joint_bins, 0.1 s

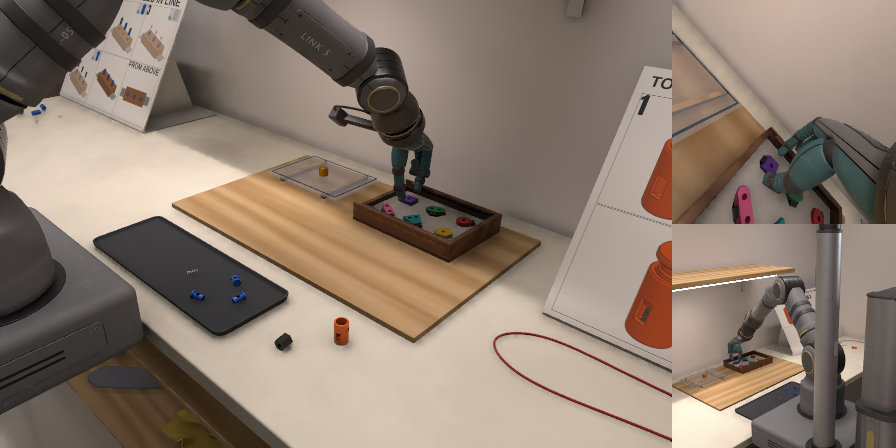R joints 20 43 3 84 31 21 -47, 613 -132 803, 0 0 -100, 100 4 0, 17, tips 13 18 104, 13 59 106, 6 37 53. Torso joints 456. Base. Camera -45 -607 1165, 64 61 -47, 70 -72 1

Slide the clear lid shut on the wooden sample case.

128 127 127 127 127 129 129 49 128 128 128 128 127 128 128 128 130 128 128 128 128
